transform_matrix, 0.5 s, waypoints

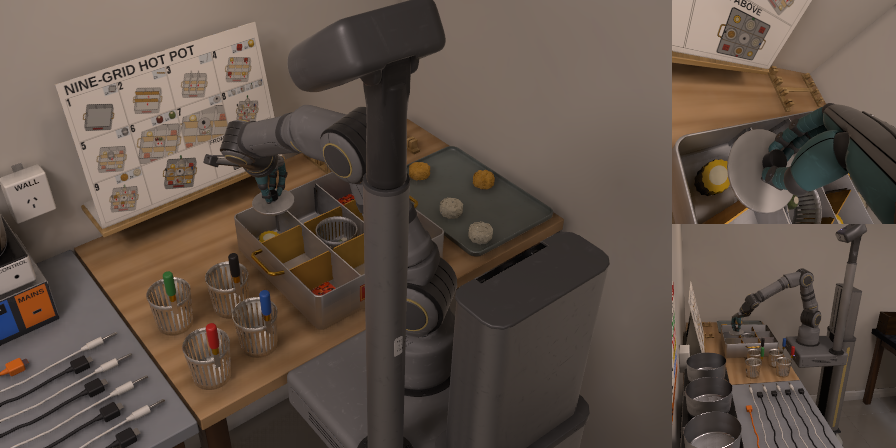R 501 -2 153, 1 0 -100, 50 -86 0, 14, tips 13 25 104, 20 51 106, 5 52 104. Base. Camera -649 624 1109, 65 -44 -62, -58 -81 -3
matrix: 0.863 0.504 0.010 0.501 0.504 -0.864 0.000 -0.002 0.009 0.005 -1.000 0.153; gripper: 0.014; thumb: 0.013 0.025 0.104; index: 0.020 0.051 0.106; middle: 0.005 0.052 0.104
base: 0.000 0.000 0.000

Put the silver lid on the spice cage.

matrix: 0.864 0.503 0.002 0.420 0.503 -0.864 -0.002 -0.087 0.001 0.003 -1.000 0.119; gripper: 0.000; thumb: 0.015 0.042 0.099; index: 0.018 0.041 0.102; middle: 0.005 0.046 0.102
